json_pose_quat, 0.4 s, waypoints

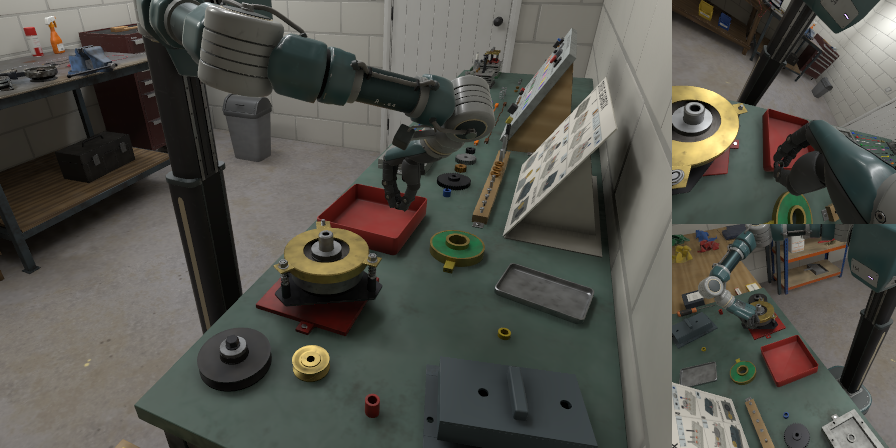R 510 -147 154, -4 2 -100, -85 53 4, 5, tips 14 36 124, 24 55 126, 7 56 126, -10 43 56, -22 42 51. Base. Camera 713 -849 534, -37 78 -51, 91 42 -2
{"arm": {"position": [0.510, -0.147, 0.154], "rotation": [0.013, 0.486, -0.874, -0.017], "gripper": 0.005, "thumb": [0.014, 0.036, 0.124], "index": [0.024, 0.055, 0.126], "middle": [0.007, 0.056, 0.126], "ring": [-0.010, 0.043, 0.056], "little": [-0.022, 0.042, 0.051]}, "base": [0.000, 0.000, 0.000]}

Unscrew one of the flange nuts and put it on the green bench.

{"arm": {"position": [0.539, -0.135, 0.075], "rotation": [0.002, 0.111, -0.993, -0.028], "gripper": 0.000, "thumb": [0.015, 0.045, 0.121], "index": [0.023, 0.052, 0.124], "middle": [0.006, 0.048, 0.122], "ring": [-0.011, 0.043, 0.056]}}
